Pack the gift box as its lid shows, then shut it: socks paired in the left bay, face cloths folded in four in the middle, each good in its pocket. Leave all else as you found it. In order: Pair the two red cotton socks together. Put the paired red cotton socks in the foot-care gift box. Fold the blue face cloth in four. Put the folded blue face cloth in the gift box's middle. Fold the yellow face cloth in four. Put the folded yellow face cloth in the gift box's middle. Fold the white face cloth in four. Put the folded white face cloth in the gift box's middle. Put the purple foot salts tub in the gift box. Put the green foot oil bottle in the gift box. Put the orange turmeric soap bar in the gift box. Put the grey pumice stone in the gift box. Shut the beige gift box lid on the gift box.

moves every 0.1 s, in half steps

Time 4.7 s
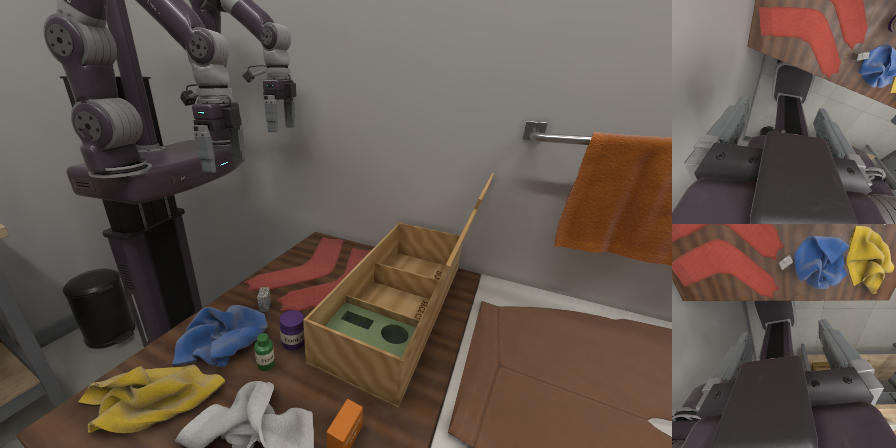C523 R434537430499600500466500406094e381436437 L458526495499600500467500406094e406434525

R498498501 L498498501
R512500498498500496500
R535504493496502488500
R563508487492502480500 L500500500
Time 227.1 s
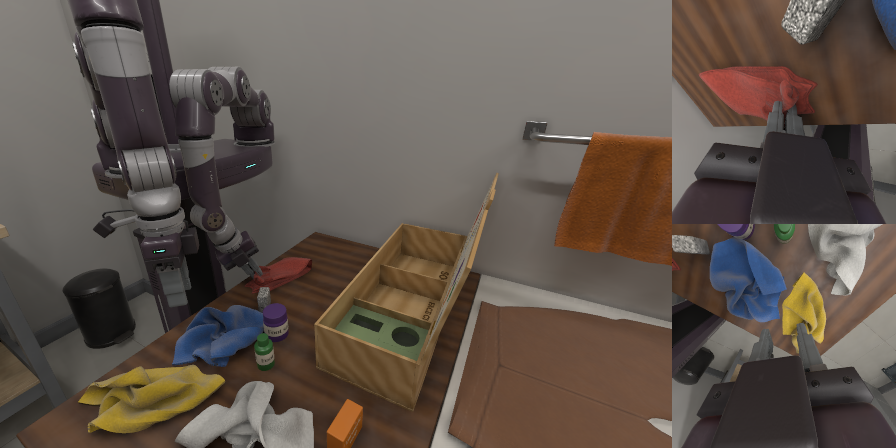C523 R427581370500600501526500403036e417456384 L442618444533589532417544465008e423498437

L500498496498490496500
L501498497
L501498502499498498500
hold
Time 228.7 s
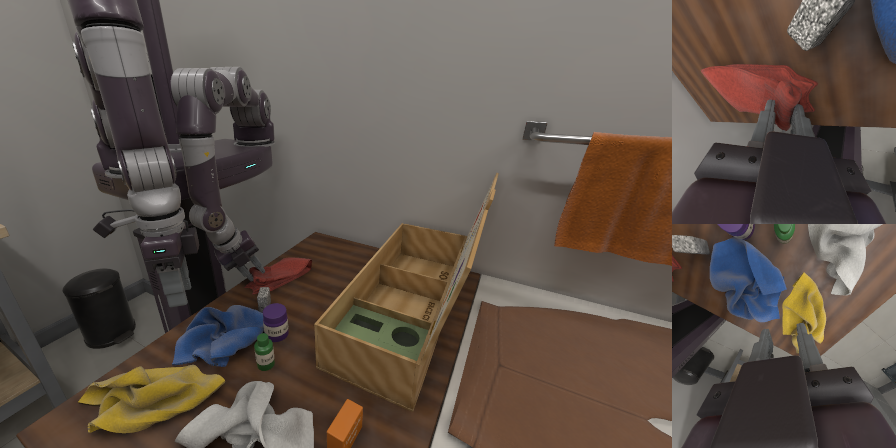C523 R427581370500600501526501403036e417456384 L442616443531589534420544460032e424497437

L494468492500494509500
L493460488499492512503
L492456489499490512500
L492456489500490513504
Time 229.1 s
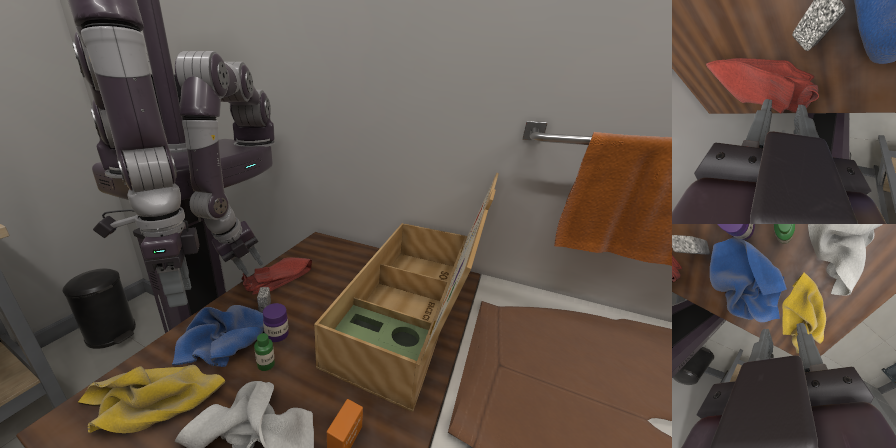C523 R427581370500600501526501403036e417456384 L440608440522591535419537455039e427489438

L491454487500490513500
L491456487502492512500
L494466492500494509500
L495476496501494506500
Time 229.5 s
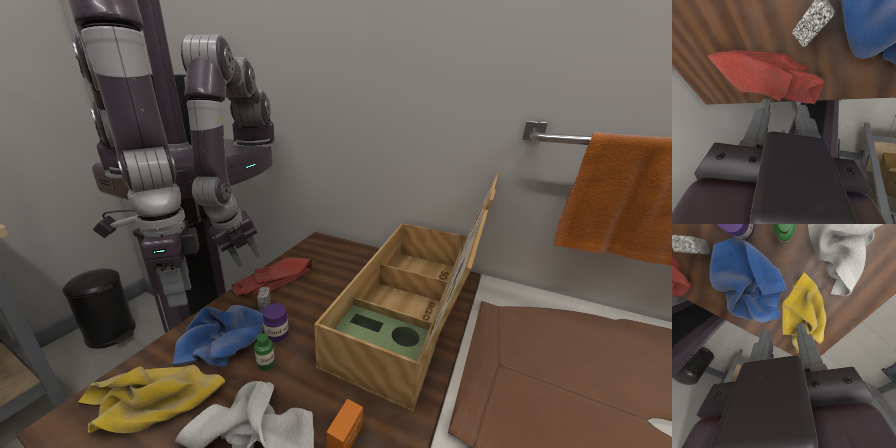C523 R427581370500600501526501403036e417456384 L439600437512592536419530450039e431482440

L497486499
hold
hold
hold
L508506511495500503496
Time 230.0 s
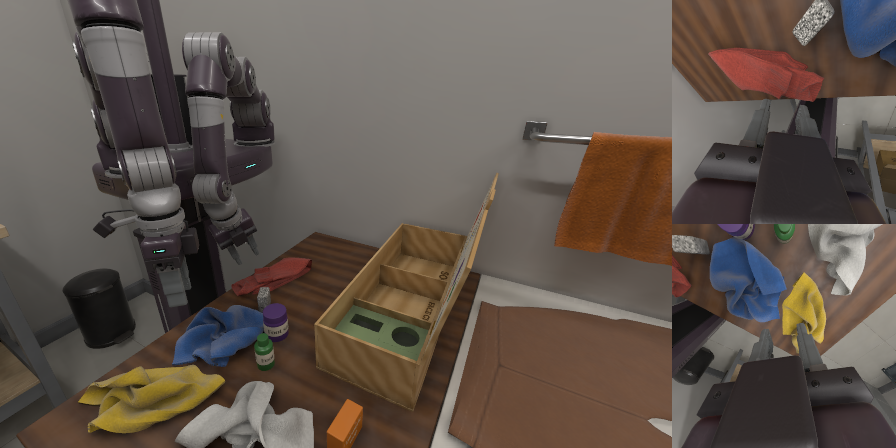C523 R427581370500600501526501403036e417456384 L438599437511592537419530450039e431481440

L517512520490500507486
L527518531487500509500
L532520535483502511489
L534522539481502512500
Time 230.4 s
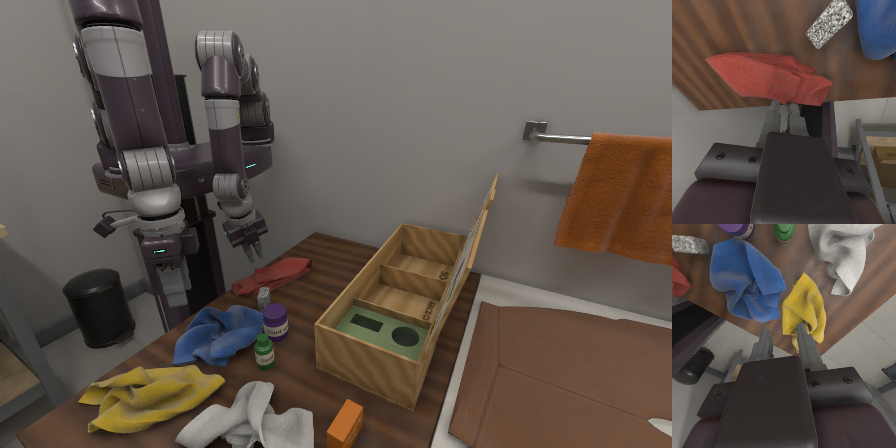C523 R427581370500600501526501403036e417456384 L444603442505596529417520448014e438480442

Re499502498 L534522539481500512493e558502503
L532522535483500511500
L526522532483500511500
L526524527481502508495
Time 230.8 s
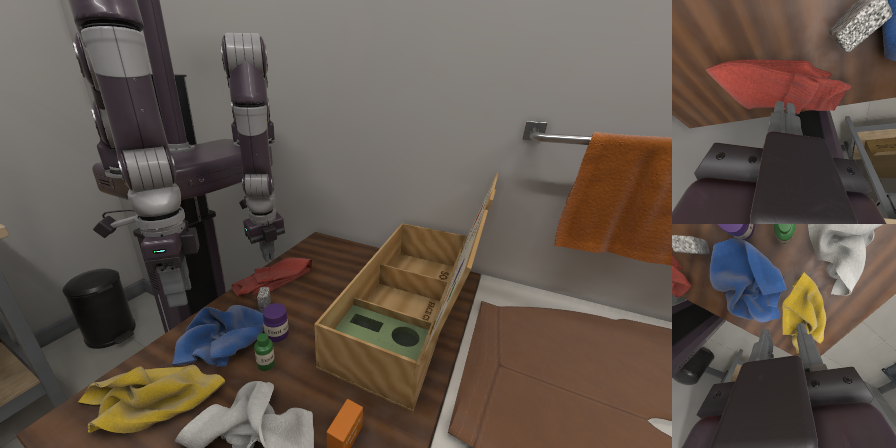C523 R427581370500600501526501403036e417456384 L450608449497599516416506446003e451481443

L519530519475502504500
L508534511474504502500
L504540507477504503500
L503540505485502501500
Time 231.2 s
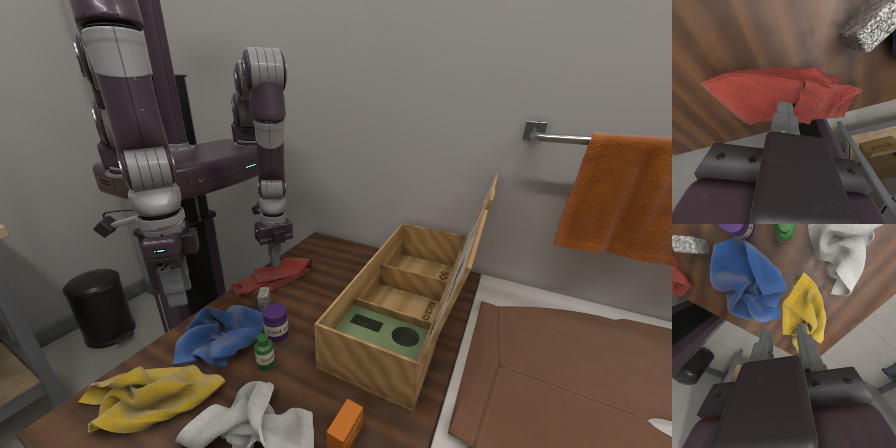C523 R427581370500600500526500403036e417456384 L453616452494600500415495448000e459489443

L500534504491500500500
L500522500
L499510503
hold
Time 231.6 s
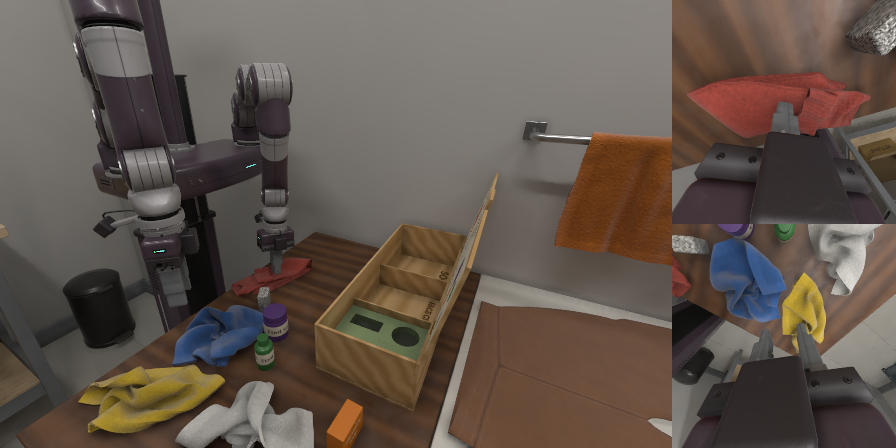C523 R427581370500600501526501403036e417456384 L453621452494600496415493449000e461495443

L499498503
hold
hold
L499504503
L499510503
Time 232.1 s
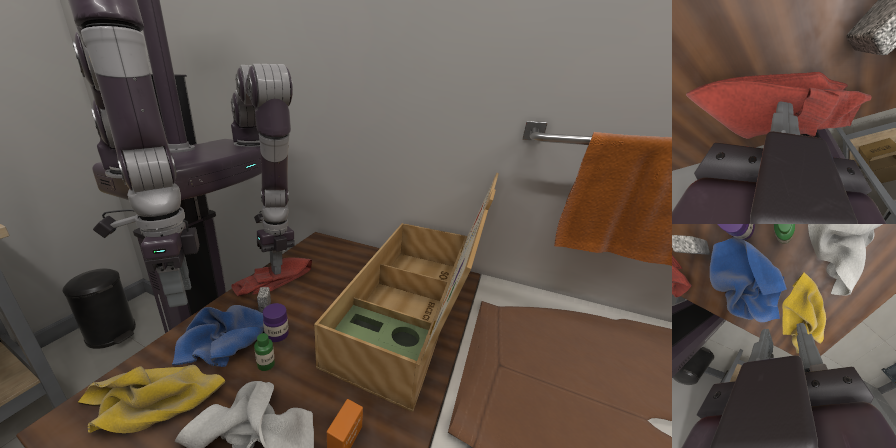C523 R427581370500600501526500403036e417456384 L453622452494600496415493449000e461495443

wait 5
L499500503
hold
L498502501
hold
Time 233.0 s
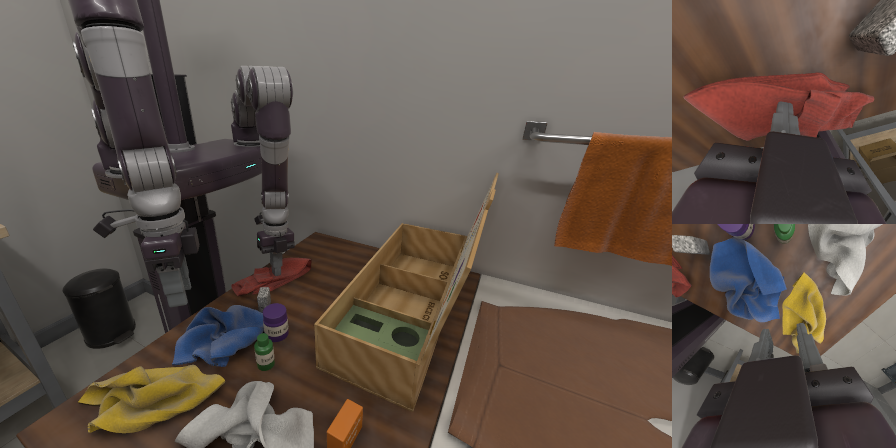C523 R427581370500600501526500403036e417456384 L453623452494600496415493449000e461497442

hold
L501500502
hold
hold
hold
hold
hold
L499500503
hold
hold
L499500503
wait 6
L498502501
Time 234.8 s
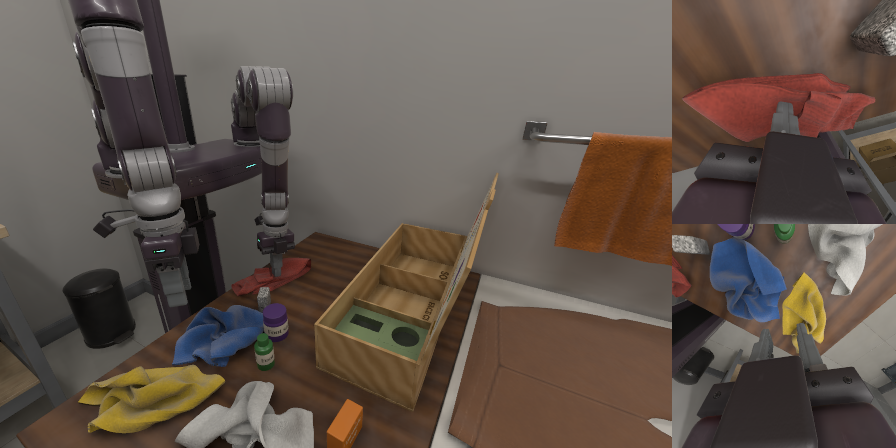C523 R427581370500600501526500403036e417456384 L453623452494600496415493449000e461497442

hold
hold
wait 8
L499500503500500500510
L496500500
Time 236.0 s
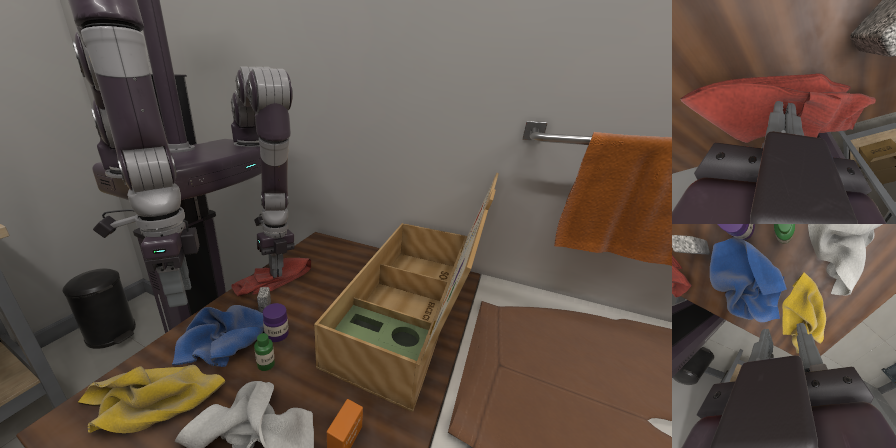C523 R427581370500600501526500403036e417456384 L453624452494600496415493449010e461497442

L492500497500500500512
L492500497
L492500497500500500510
L489500497
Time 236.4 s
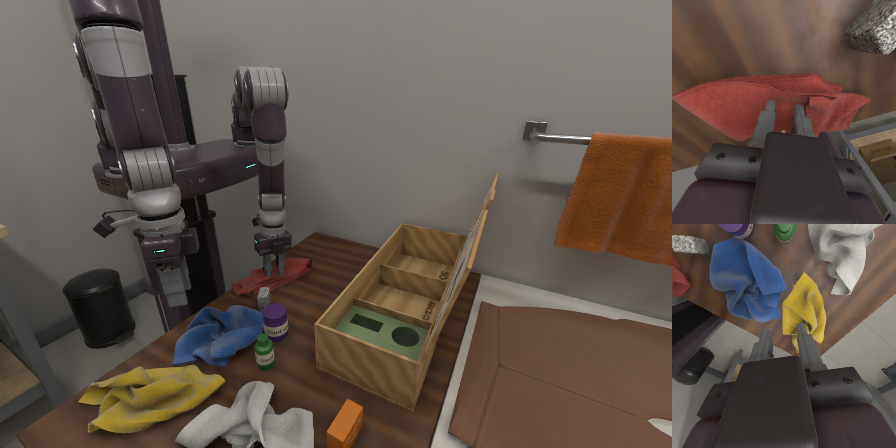C523 R427581370500600501526500403036e417456384 L451623451494600496415493448027e459497441

L489500497500500500509
L489498497
L492500497498500501509
L490500498
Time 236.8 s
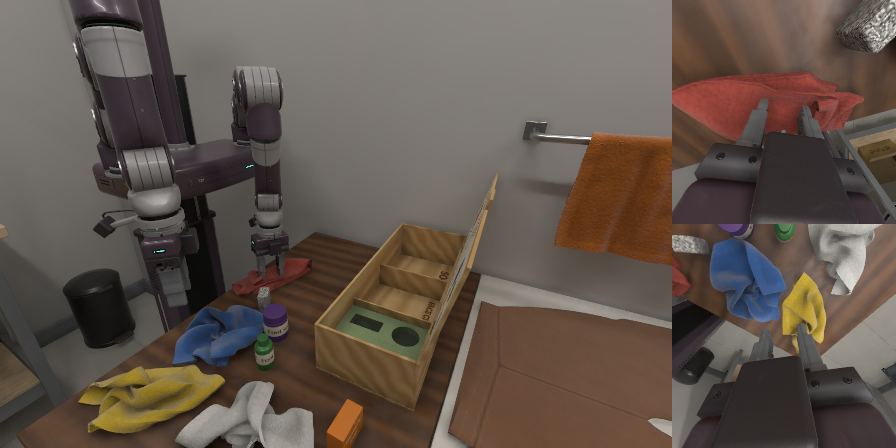C523 R427581370500600501526501403036e417456384 L449623450494600496415493448044e456497440

L489500497500500500509
L489500497
L489500497500500500508
L489498497
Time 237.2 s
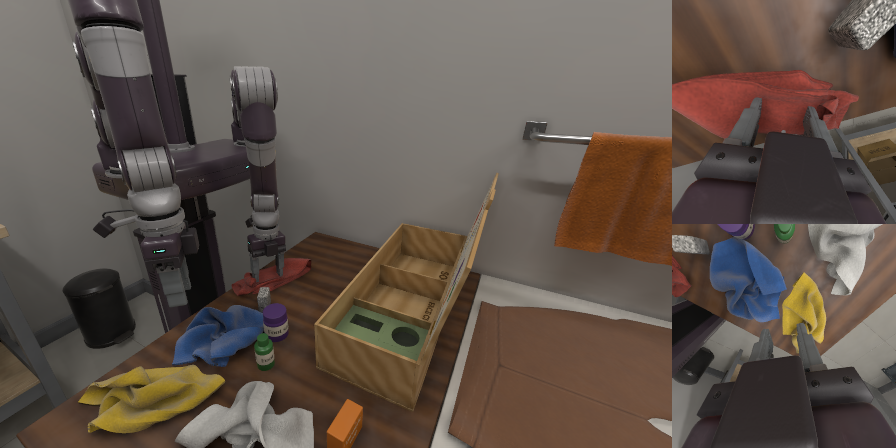C523 R427581370500600501526500403036e417456384 L447623449495600497415494448061e454497439

L492500497498500501509
L492500497
L489500497500500500509
L489498497
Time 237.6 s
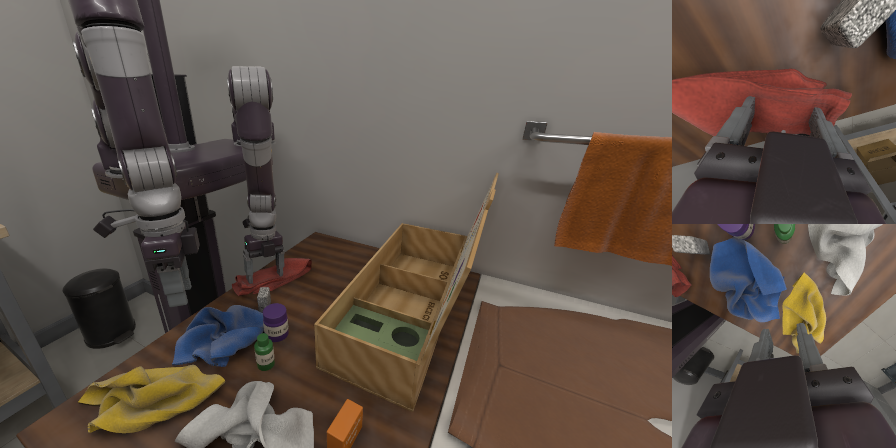C523 R427581370500600500526500403036e417456384 L445623447495600497415494448079e451497439

L489500497498500501509
L489500497
L492500497
L495500498
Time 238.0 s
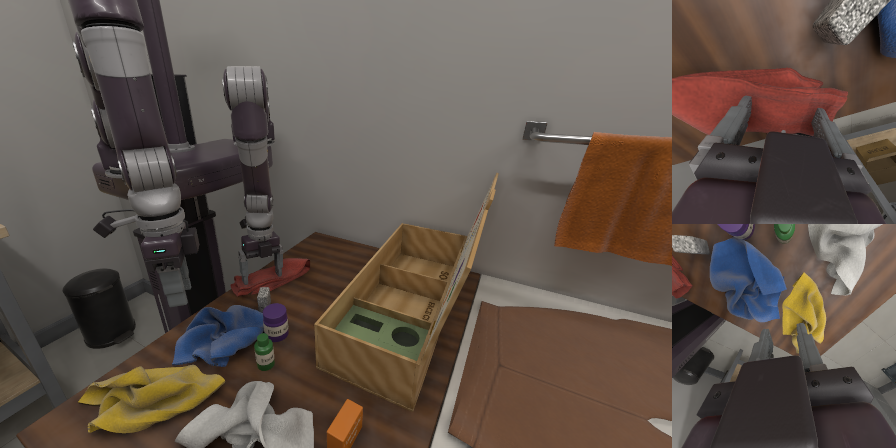C523 R427581370500600501526500403036e417456384 L444623447495600496415493448088e449497438

hold
hold
hold
L499482503
L502462504501500502492
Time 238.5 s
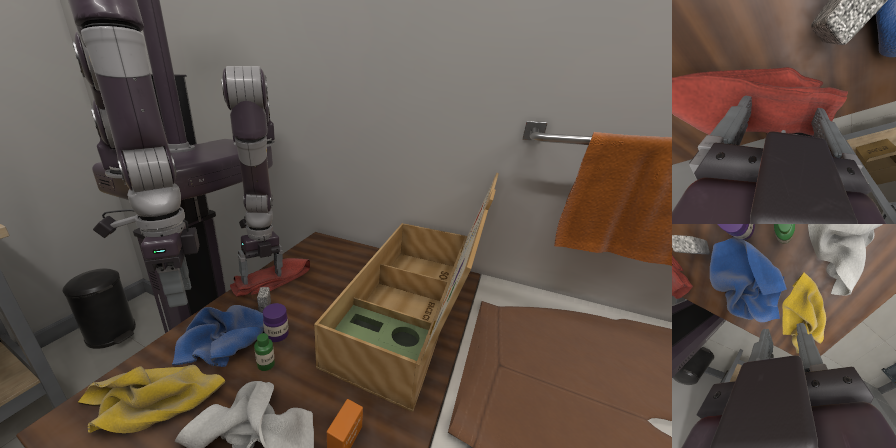C523 R427581370500600501526501403036e417456384 L444622446495600496415493448088e449495438

L511448512501496502494
L525446523502490504491
L544460536501484506500
L555478545504480507480
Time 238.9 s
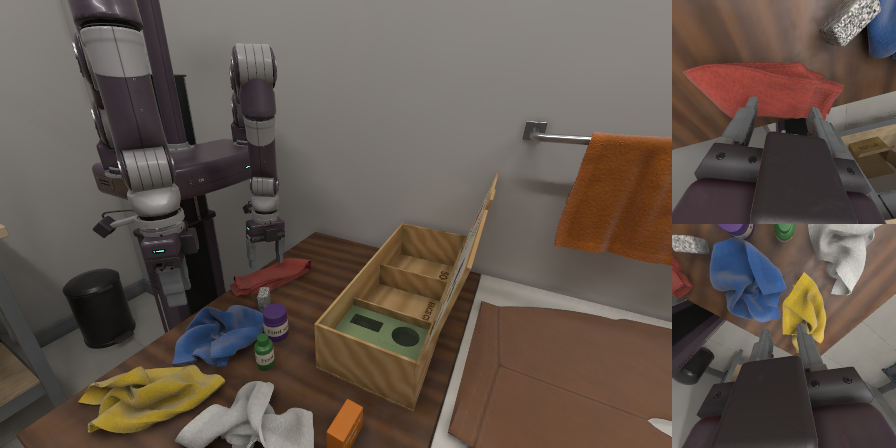C523 R427581370500600501526501403036e417456384 L448612450492600496418492443071e456485443

L563488551504478507500
L561490547503478505495
L548492540503482505500
L531494529504488503500
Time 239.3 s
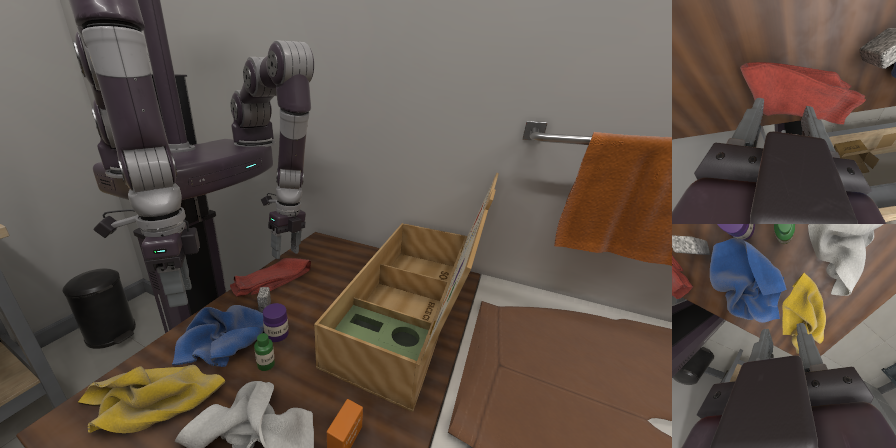C523 R427581370500600501526501403036e417456384 L460610459487599497428489431056e473484453

L516496517503494501500
L505498506
hold
hold
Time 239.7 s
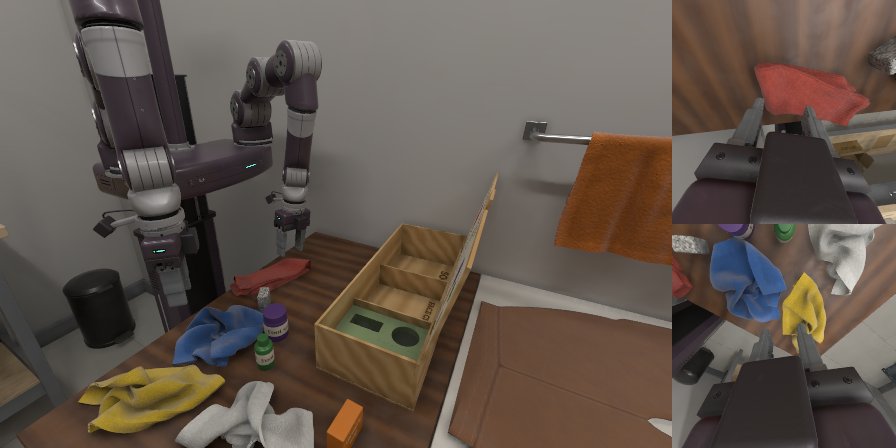C523 R427581370500600501526500403036e417456384 L462609461487599498430489429056e476483455

L505508509496502497500
L508516516495504494496
L513528520494506492500
L514538522493506490500
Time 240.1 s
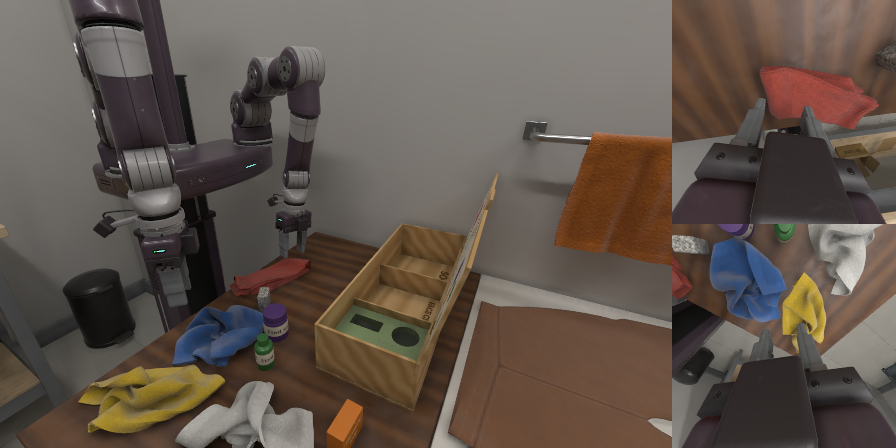C523 R427581370500600501526500403036e417456384 L464613463490599495428489431052e478487456

L508546516
L504546507498502496500
L499538503
L498524501
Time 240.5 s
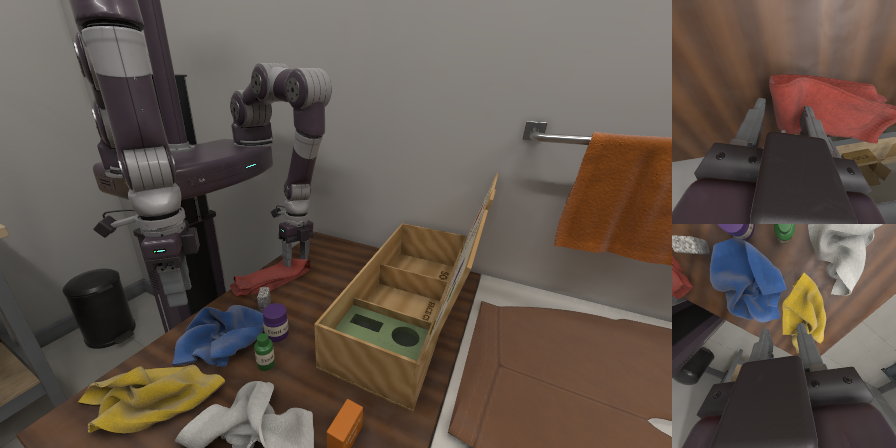C523 R427581370500600500526500403036e417456384 L465622465493599493426490433052e481498456

L499512503
hold
hold
L500498500
hold
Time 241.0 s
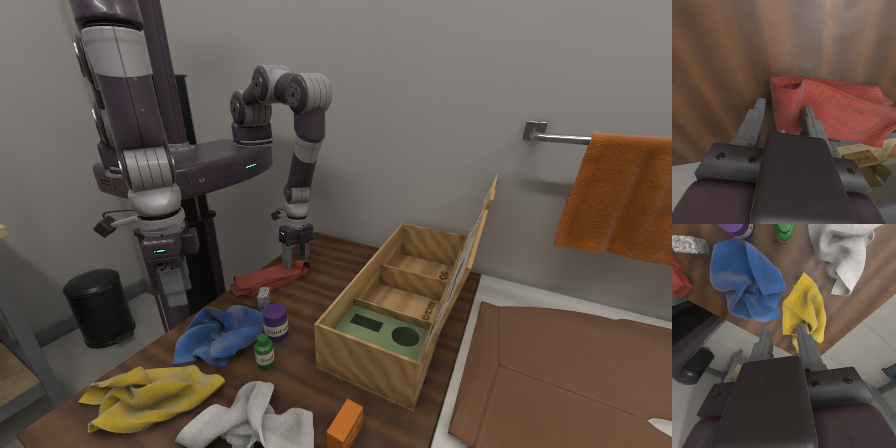C523 R427581370500600500526500403036e417456384 L465624465493599493426490433052e481499455

hold
L499500503
hold
L499502503
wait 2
L498500501
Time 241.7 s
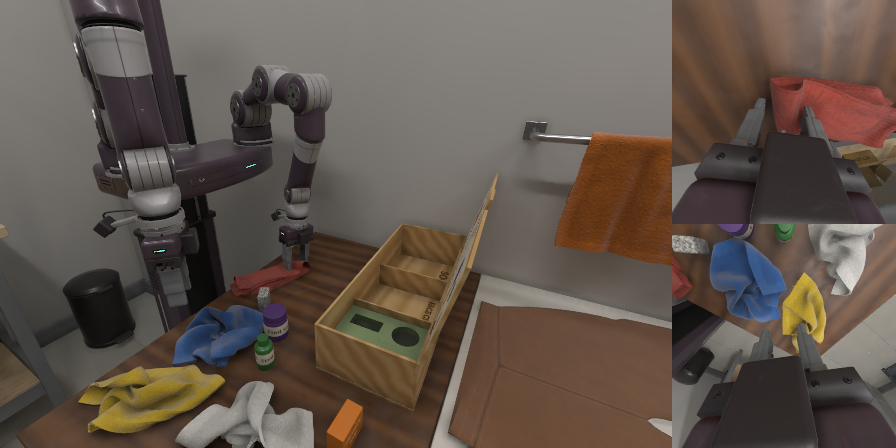C523 R427581370500600500526500403036e417456384 L465624465493599493426490433052e481500455

hold
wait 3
L501502502
hold
hold
